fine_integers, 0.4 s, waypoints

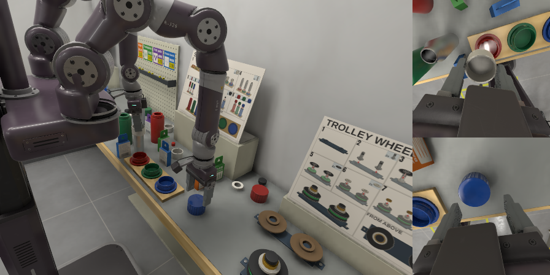R 318 -320 83, -1 0 -100, 0 -100 0, 76. L 302 71 179, 9 -4 -100, -44 -90 -1, 53. Base. Camera -87 -737 598, 62 63 -46, 75 -66 10
31769,-32003,8350,-31390,75,116,7637,30157,7061,17935,30402,-7110,1511,5333,0,0,0

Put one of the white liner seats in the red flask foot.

31754,-32030,8310,-31377,76,122,7637,29181,5106,12155,29976,-8270,1492,4841,6,7,-2
